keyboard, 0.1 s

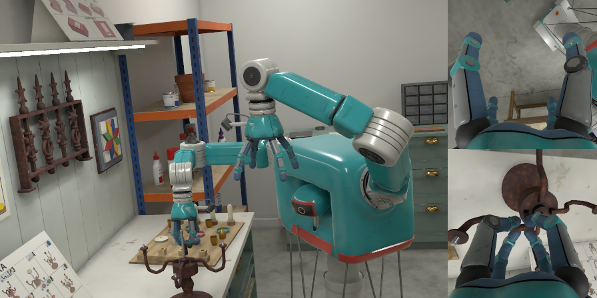R -171 586 1487, -2 99 -16, -79 -12 -60, 12, tips 0 -12 122, 13 0 121, 0 13 121, -12 0 121. L 71 284 1116, 0 100 0, -40 0 92, 126, tips 0 73 123, 73 0 123, 0 -73 123, -73 0 123. Base. Camera 774, -2 20 98, 100 9 0

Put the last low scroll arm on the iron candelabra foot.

R> f3 k1 x12
